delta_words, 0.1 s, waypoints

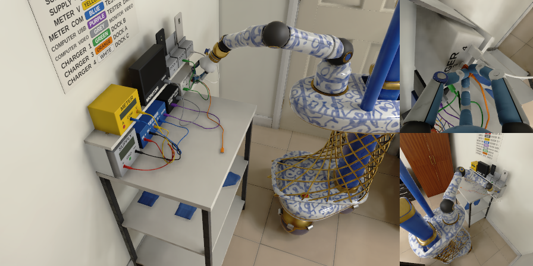R -62 881 1373, -62 78 9, 73 61 -33, 5, tips 0 -2 144, 14 5 146, -14 6 146. Base. Camera 1749, -3 67 74, 100 4 0

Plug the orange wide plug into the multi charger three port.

R left 2 away 1 tipaway 0 close 5t500501500i491498496m509497496 B500500500
